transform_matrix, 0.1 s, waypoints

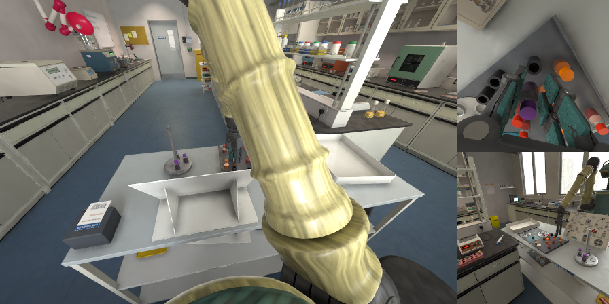R 611 -473 103, 1 -7 -100, 100 9 0, 28. Base. Head -37 36. Camera 120 -53 607, 65 -49 -59, -60 -80 0
matrix: -0.094 0.996 0.009 0.611 0.993 0.095 -0.073 -0.473 -0.073 0.002 -0.997 0.103; gripper: 0.028
base: 0.000 0.000 0.000
head: -0.646 0.627

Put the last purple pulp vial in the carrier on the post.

matrix: -0.106 0.994 0.006 0.620 0.992 0.106 -0.074 -0.427 -0.074 -0.002 -0.997 0.124; gripper: 0.012
base: 0.001 0.000 -0.001
head: -0.633 0.628
